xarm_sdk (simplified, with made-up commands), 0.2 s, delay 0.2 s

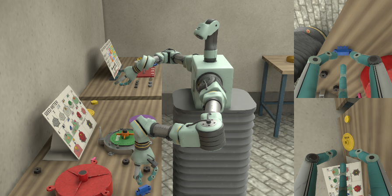R 557 -353 235, 79 -21 -58, -35 61 -71, 38, tips 0 -27 147, 23 14 146, -23 13 146. L 346 452 75, 0 0 -100, 43 90 0, 35, tips 0 28 147, 21 -12 146, -21 -12 146. Base. Camera 255 1487 844, 6 -93 -37, -100 -5 -3
right.set_servo_cartesian([556.5, -353.0, 235.4, -129.1, 24.1, -123.5])
right.set_gripper_position(225)
right.move_thumb(0.0, -27.2, 146.8)
right.move_index(23.0, 13.8, 146.3)
right.move_middle(-22.9, 13.4, 146.5)
left.set_servo_cartesian([346.0, 451.6, 75.3, 179.7, 0.0, 154.5])
left.set_gripper_position(212)
left.move_thumb(0.0, 28.5, 146.6)
left.move_index(21.2, -12.2, 146.2)
left.move_middle(-21.0, -11.9, 146.3)
base.move(0.0, 0.0, 0.0)

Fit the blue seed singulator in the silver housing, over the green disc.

right.set_servo_cartesian([556.6, -353.4, 235.3, -129.1, 24.1, -123.5])
right.set_gripper_position(224)
right.move_thumb(0.0, -26.8, 146.0)
right.move_index(23.0, 14.0, 146.2)
right.move_middle(-22.9, 13.3, 146.3)
left.set_servo_cartesian([345.6, 451.7, 65.5, 179.7, -0.2, 154.5])
left.set_gripper_position(228)
left.move_thumb(0.0, 27.0, 146.7)
left.move_index(23.6, -13.9, 147.0)
left.move_middle(-23.3, -13.0, 147.0)
base.move(0.0, -0.1, 0.0)
